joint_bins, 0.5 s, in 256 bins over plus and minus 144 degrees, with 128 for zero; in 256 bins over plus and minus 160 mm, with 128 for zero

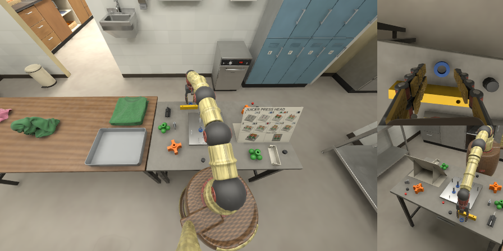R joints 12 68 12 36 1 64 -3, 845 -174 853, 0 1 -100, -17 -99 -1, 54. Torso joints 262. Base. Camera 48 163 1740, 51 -20 -84, -37 -93 0

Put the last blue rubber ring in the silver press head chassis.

128 130 128 127 128 127 128 46 128 128 128 128
